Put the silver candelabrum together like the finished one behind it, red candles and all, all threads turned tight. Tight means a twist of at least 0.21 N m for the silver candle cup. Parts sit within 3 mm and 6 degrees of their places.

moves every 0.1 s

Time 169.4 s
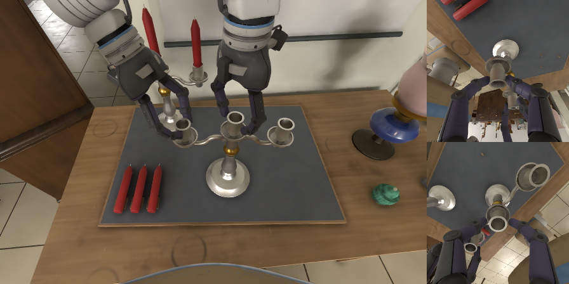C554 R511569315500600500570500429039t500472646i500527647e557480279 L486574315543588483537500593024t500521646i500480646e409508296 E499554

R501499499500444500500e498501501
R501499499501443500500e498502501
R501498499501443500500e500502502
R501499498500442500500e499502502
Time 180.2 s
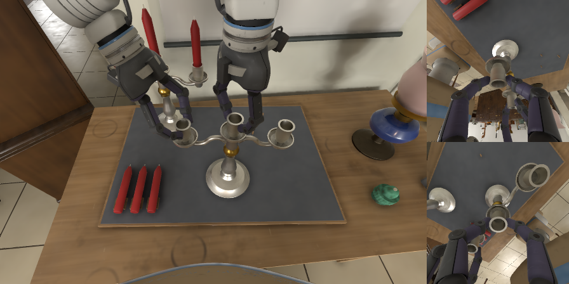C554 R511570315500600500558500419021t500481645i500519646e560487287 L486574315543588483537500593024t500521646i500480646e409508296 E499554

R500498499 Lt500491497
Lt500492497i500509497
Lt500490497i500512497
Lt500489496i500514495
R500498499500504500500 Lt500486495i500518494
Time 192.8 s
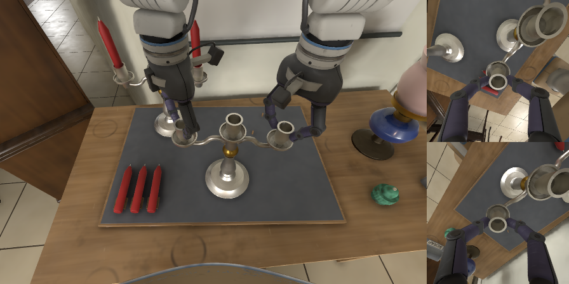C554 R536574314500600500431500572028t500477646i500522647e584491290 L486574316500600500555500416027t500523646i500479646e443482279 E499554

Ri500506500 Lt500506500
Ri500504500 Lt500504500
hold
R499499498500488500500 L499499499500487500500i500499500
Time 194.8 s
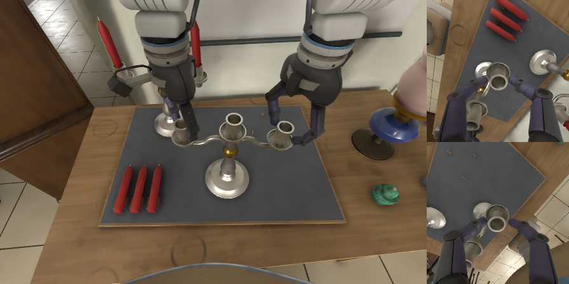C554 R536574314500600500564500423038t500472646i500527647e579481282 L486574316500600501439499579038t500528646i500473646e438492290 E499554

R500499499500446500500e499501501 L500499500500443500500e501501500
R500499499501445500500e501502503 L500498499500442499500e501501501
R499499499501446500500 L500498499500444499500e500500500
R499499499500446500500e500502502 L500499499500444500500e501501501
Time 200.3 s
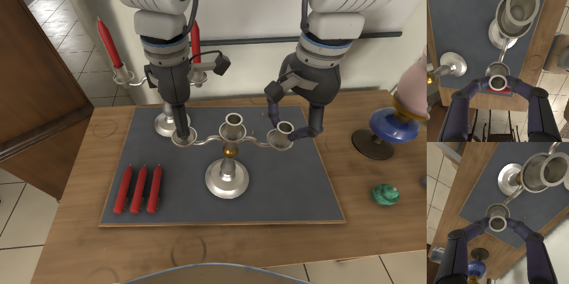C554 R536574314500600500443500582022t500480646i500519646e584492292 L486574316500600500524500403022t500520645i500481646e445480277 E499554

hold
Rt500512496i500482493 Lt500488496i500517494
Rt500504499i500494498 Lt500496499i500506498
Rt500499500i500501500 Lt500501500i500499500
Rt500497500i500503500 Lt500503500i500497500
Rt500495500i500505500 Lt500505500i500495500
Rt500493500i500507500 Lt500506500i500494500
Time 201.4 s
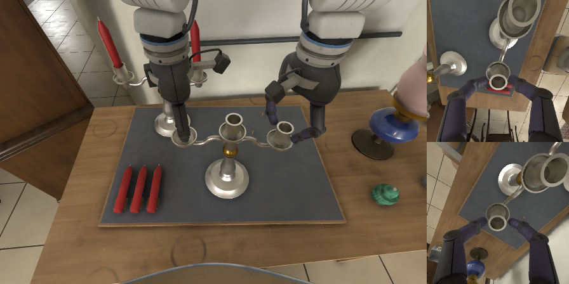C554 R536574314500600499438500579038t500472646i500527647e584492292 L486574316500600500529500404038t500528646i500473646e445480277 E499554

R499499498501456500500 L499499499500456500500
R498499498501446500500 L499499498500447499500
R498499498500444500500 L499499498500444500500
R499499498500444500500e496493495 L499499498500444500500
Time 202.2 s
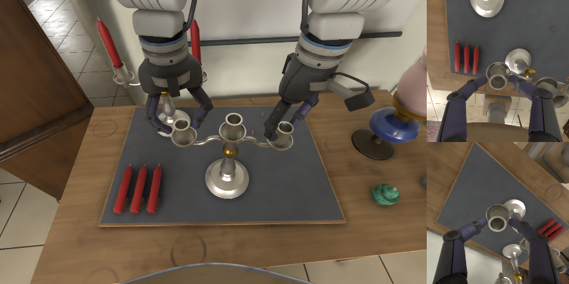C554 R535574314500600500425500434038t500472646i500527647e583487287 L486574316501600500594499534038t500528646i500473646e439486285 E499554

R499499498501444500500 L500499499500445500500
R499498498500443500500 L500499498500444500500
R500498499500444500500 L500499498500444500500
R500499499501445500500e495493493 L500499499500445500500
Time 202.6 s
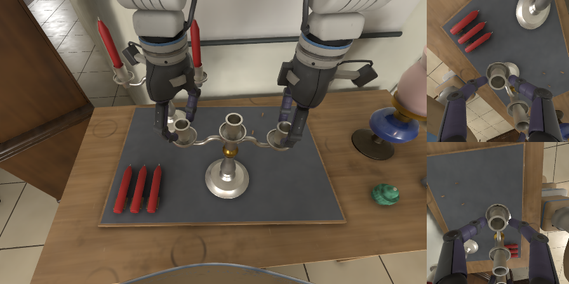C554 R535574314500600500498500400038t500472646i500527647e581484285 L486574316501600500539499592038t500528646i500473646e437490289 E499554

R500499499501443500500 L500499499500444500500
R500499498500443500500 L499499498500444500500e502502502
R500498498500444500500 L500499498500444500500e503499499
R500498499501443500500e498499499 L500499498500443500500e503499499
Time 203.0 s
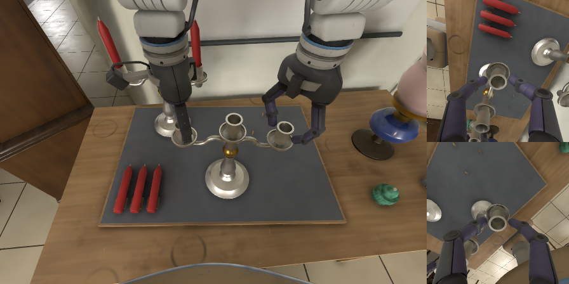C554 R536574314500600500573500432038t500472646i500527647e579481281 L486574316500600501457499590038t500528646i500473646e437492290 E499554

R500499499501444500500 L500499498499445500500e503500500
R500499499500445500500e499502502 L500499499499445500500e502501501
R500499499500444500500 L499499500500443500500e501502501
R499499499500444500500e498501501 L499499499500444500500e500502501
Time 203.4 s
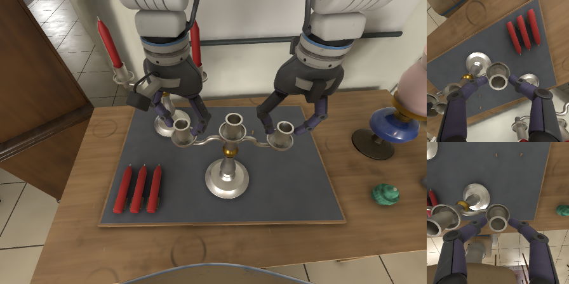C554 R536574314500600500600500508038t500472646i500527647e579481281 L486574316500600500404500529038t500528646i500473646e438492290 E499554

R499498499501443500500e500503503 L499498499500444500500e501500500
R499499499501444500500 L500498499500445500500e501501500
R500499499500448500500e500502503 L500499499500448500500e501500500
R500499499500466500500 L500499499500466500500
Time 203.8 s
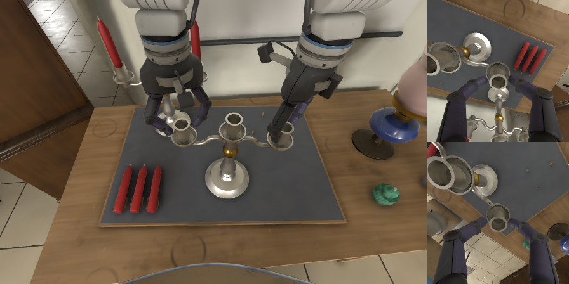C554 R536574314500600500566500575038t500472646i500527647e579481282 L486574316500600500411500455038t500528646i500473646e438492290 E499554

R500499499 L499499499
hold
hold
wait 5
Rt500505500i500494500 Lt500495500i500504500
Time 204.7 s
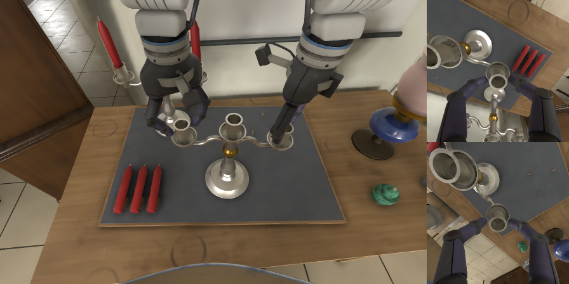C554 R536574314499600500562500578038t500472646i500527647e579481282 L486574316500600500413500452038t500528646i500473646e438492290 E499554

hold
Rt500505500 Lt500495500i500504500
Rt500505500i500494500 Lt500495500i500504500
Rt500505500i500494500 Lt500495500i500504500
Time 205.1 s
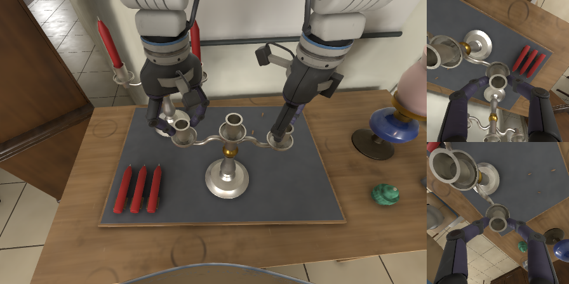C554 R536574314499600500562500578027t500478646i500522647e579481282 L486574316500600500413500452028t500522646i500478646e438492290 E499554

Rt500502500i500499500 Lt500501500i500504500
Rt500505498i500490496 Lt500499500i500501500
Rt500511495i500481492 L500500499t500492497i500509497
Rt500516493i500474489 Lt500485495i500517494
Ri500476490 L500499498t500482493i500523491
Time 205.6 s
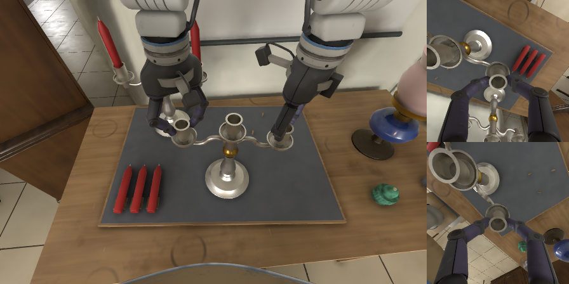C554 R536574314499600500562500578023t500480645i500520646e579481282 L486574316500600500413500452024t500521646i500480646e438492290 E499554

R500498499500512500500t500516494i500476490 L500499498501512500500i500522491
R500498499500534500500 L500499499501534500500i500522491
R500498499500551500500 L500498499500550500500t500483494e503492492
R500498499500555500500 L500498498500554500500
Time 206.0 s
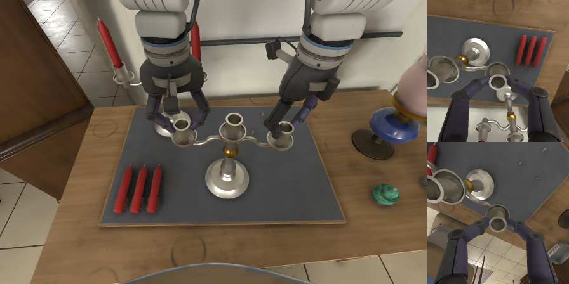C554 R536574314499600500590501544022t500480645i500519646e581483283 L486574316500600500400500493023t500520646i500481646e439490288 E499554

R500498498500556500500 L500499498500556500500
R499498498500558500500 L500499498500557500500
R499498498500558500500 L500499498500557500500e506491491
R499498498500556500500 L500499498500556500500
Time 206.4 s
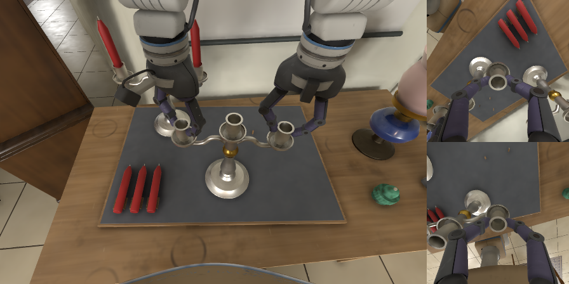C554 R536574314500600500593501462022t500480645i500519646e583486286 L486574315500600500428500569022t500520646i500481646e440486284 E499554

R499498498500556500500 L500498498500555500500
R499498499500556500500e500506506 L500498498500555500500
R499498499500556500500 L500499498500556500500
R499498499500557500500 L500499498500556500500
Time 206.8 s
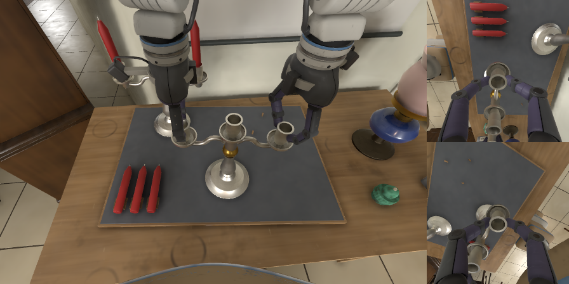C554 R536574314500600501534501406022t500480645i500519646e584489289 L486574315500600500502500600022t500520646i500481646e442483281 E499554

R499498499500556500500 L500498498500555500500
R499498499500556500500e499505505 L500498498500556500500
R499498499500557500500e497499500 L500499498500556499500e500500500
R499498499500557500500e497498499 L499499498500556499500e496503505
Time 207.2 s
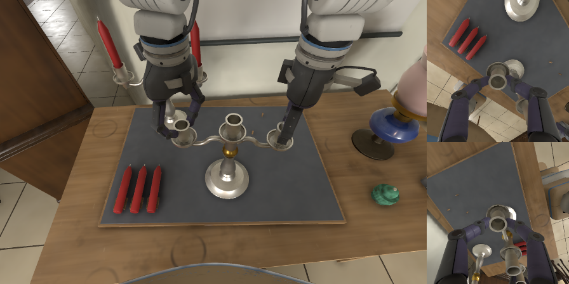C554 R536574314500600500453500412022t500480645i500519646e584491290 L486574315500600500575500566022t500519646i500480646e443481278 E499554

R498498499500556500500 L499498499500556500500
R499498499500557500500e498499500 L499498499501556500500e501501501
R499498498500557500500 L500498499501556500500e498503504
R499498499500557500500e499501501 L499499499500556500500
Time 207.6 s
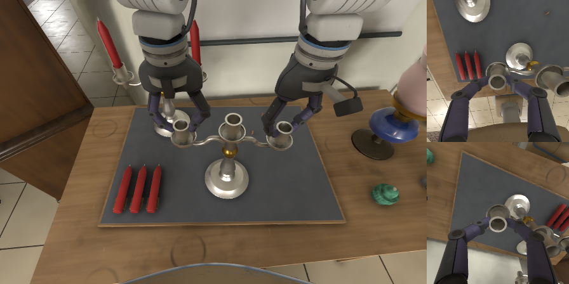C554 R535574314501600500403501475022t500480646i500519646e583490290 L486574315500600500599500490022t500519646i500480646e443481279 E499554

R499498499500557500500e499500500 L499499499500557500500e502501501
R499498499500556500500 L499498499500556500500e499503503
R499498499500557500500e500501500 L499498499500556500500
R500498499500558501500e501499499 L500498500500556500500
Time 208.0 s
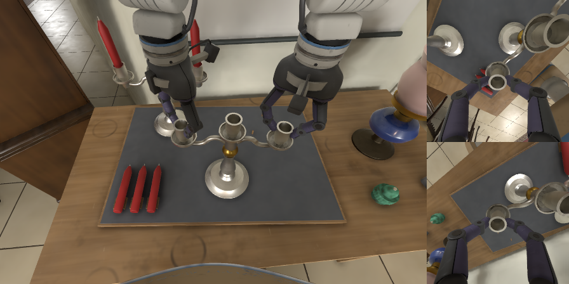C554 R535574314500600499418501557022t500480646i500519646e583490290 L486574315500600500558500419022t500519646i500480646e443481278 E499554

R500498499500544500500 L500498499500543500500
R500498499500522500500 L500498499500522500500
hold
hold
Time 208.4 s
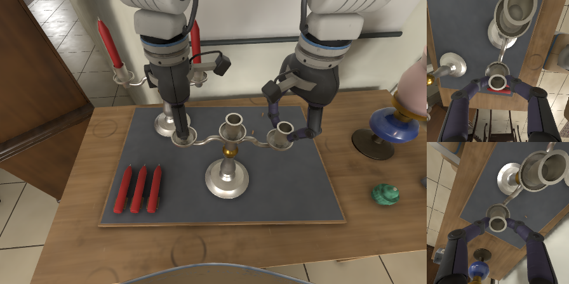C554 R536574314500600499447500585022t500480646i500519646e584491290 L486574316500600500522500403022t500519646i500480646e445480277 E499554

hold
hold
R500497499
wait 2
Rt500512495i500482493 Lt500488495i500518493
Rt500504499i500494498 Lt500496498i500506498
Rt500499500i500501500 Lt500501500i500499500
Rt500497500i500503500 Lt500503500i500497500
Rt500495500i500505500 Lt500504500i500495500
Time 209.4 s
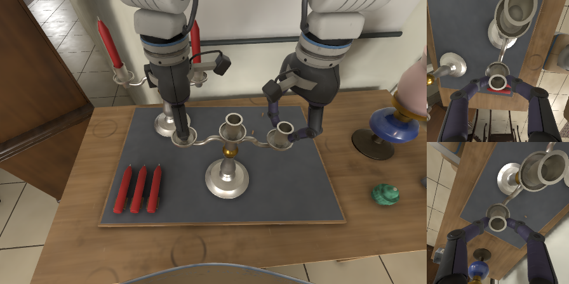C554 R536574314500600500446500584027t500478646i500521647e584491290 L486574316500600500523500403027t500522646i500478646e445480277 E499554

Rt500494500i500507500 L499499499t500507500i500493500
Rt500496500i500505500 Lt500505500i500496500
hold
R499499499500496500500 L499499499500496500500
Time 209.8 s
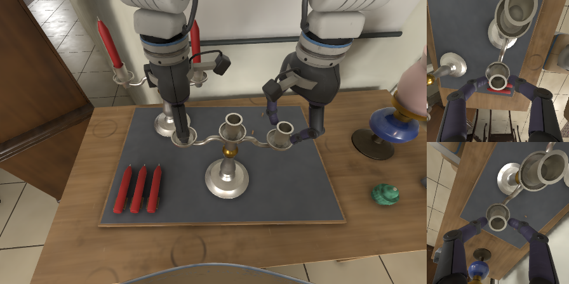C554 R536574314500600500446500584038t500473646i500527647e584491290 L486574316500600500523500403038t500528646i500473646e445480277 E499554

R499499499500476500500 L499499499500477500500
R499499499500456500500 L499499499500456499500
R499499498501446500500e496493494 L499500499501446499500
R499499498501443500500 L499500499500443500500
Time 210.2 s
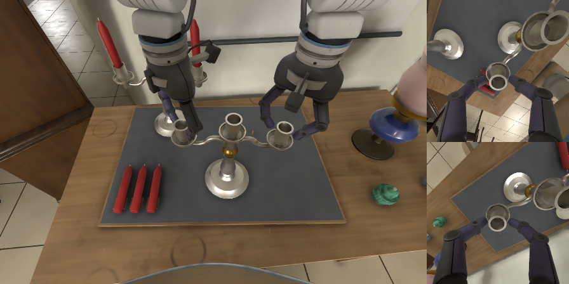C554 R535574314500600500410500544038t500473646i500527647e583489289 L486574316501600500570500429038t500528646i500473646e442482279 E499554

R500499498500443500500 L500499498500444500500
R500499498500443500500e495493495 L500499498500444500500
R499499499500444500500 L499499498500445500500
R499498498500443500500 L499499498500443500500
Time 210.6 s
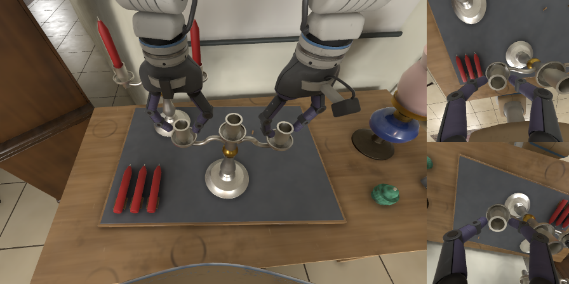C554 R535574314500600500408500462038t500473646i500527647e582486286 L486575316501600500600499504038t500528646i500473646e439485284 E499554

R500498499501443500500 L499499499500444500500
R500499499501443500500e494493493 L500499499500444500500
R500499499500443500500 L500499498500444500500
R500498498500444500500 L500499498499444500500
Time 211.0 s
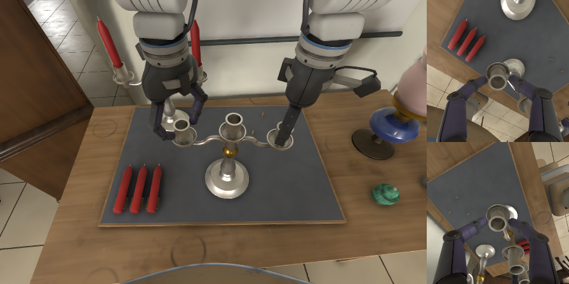C554 R536574314500600500466500406038t500473646i500527647e580483283 L486574315501600501565499576038t500528646i500473646e438489288 E499554

R500498498501442500500 L500499499500443500500
R500499499501443500500 L500499499500444500500
R500499499500444500500 L500499498500445500500e501504503
R499499499500444500500e496498499 L500499498500444500500e502501501
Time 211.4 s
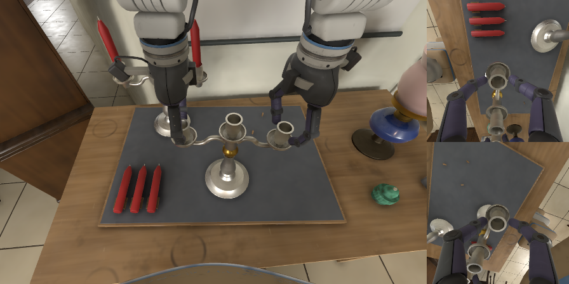C554 R536574314500600500548500413038t500473646i500527647e579481281 L486574315500600500487500599038t500528646i500473646e437492290 E499554

R499499499501443500500e500502503 L500499498500444500500e502499499
R500499499501444500500 L500499499500445500500
R501499499500443499500e499501502 L499499499500444500500e501501500
R500498499500444499500 L499499499500444499500e501500500
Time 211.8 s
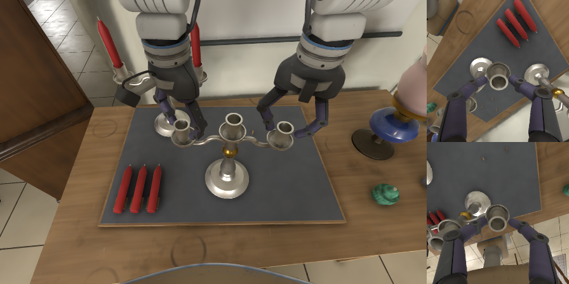C554 R536574314500600500598500478038t500473646i500527647e579481281 L486575315500600501418499557038t500528646i500473646e438492290 E499554

R499498499500443500500e499501501 L499499499500443499500e501500500
R499499499500442500500e502504504 L500499499500443499500e502500500
R500499499500443500500 L500498499500444500500e502501501
R500499499500446500500e500502503 L500498499499447500500e501502502
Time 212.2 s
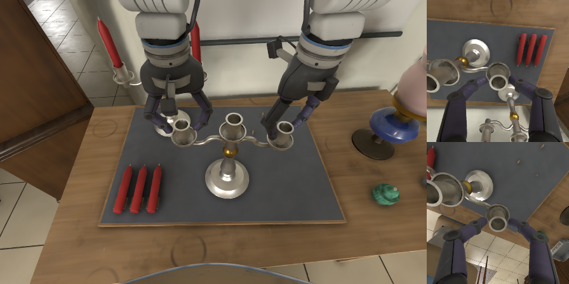C554 R536574314500600500581500558038t500473646i500527647e579481281 L486575316500600501403500477038t500528646i500473646e438492290 E499554

R500498498500465500500 L499499498500466500500
R499499499 L499499499500488500500
hold
hold
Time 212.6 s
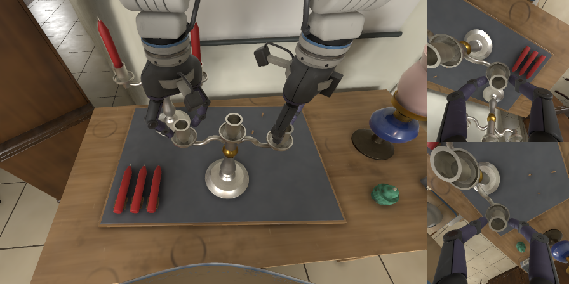C554 R536574314500600500560500580038t500473646i500527647e579481282 L486575316500600500414500449038t500528646i500473646e438493291 E499554

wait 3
R500499498
hold
hold
R499499499
hold
Rt500505500i500495500 Lt500495500i500505500
hold
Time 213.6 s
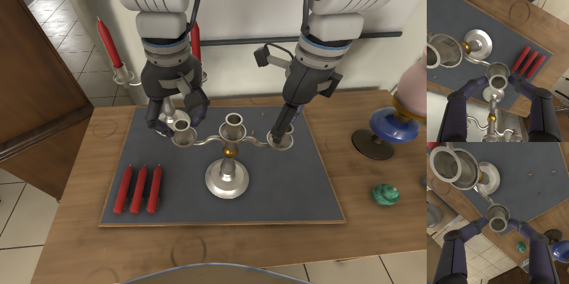C554 R536574314500600500560500580034t500475646i500525647e579481282 L486575316500600500414500449034t500525646i500475646e438493291 E499554

Rt500505500i500495500 Lt500495500
Rt500505500i500495500 Lt500495500i500505500
Rt500505500i500495500 Lt500495500i500505500
Rt500505500i500498500 Lt500500499
Rt500505498i500491497 Lt500497499i500503499
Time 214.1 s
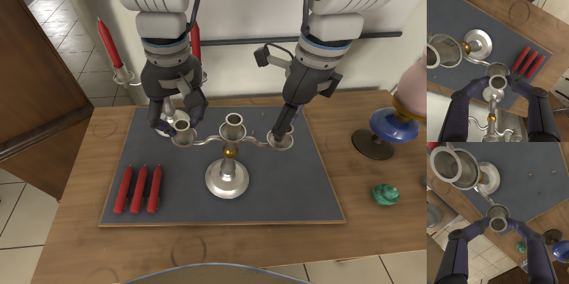C554 R536574314500600500560500580025t500480647i500522647e579481282 L486574316500600500414500449026t500522646i500480647e438493291 E499554

Rt500510496i500482493 Lt500490497i500512496
Rt500515493i500475489 Lt500484494i500521491
Lt500482493i500523490
R500498499500512500500t500516494i500476490 L500499498500512500500i500523490
R500498499500535500500 L500499498500534500500
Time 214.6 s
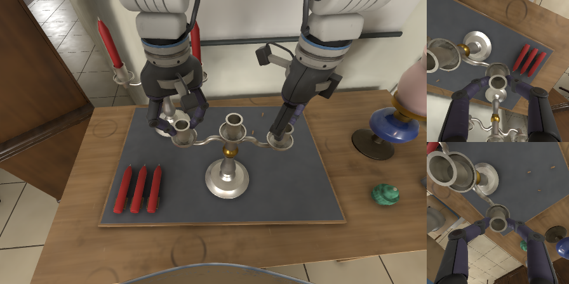C554 R536574314500600500570500571022t500481646i500520646e579482282 L486575315500600500408500461022t500520646i500481646e438492290 E499554

R500498499500551500500 L500499498500550500500e502491492
R500498498500556500500 L500499498500556500500
R500498498501555500500 L500499498500556500500
R500499498500557500500 L500499498500557500500
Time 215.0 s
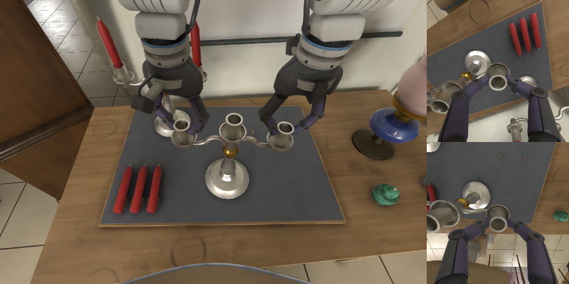C554 R536574314500600500600500497022t500481646i500520646e582485285 L486575315500600500409500541022t500520646i500481646e439489287 E499554

R499498498500556500500 L500499498500555500500e504491491
R499498498500557500500 L500499498500556500500
R499498498500557500500 L500498498501556500500
R499498498500556500500e500506505 L500498498500556500500
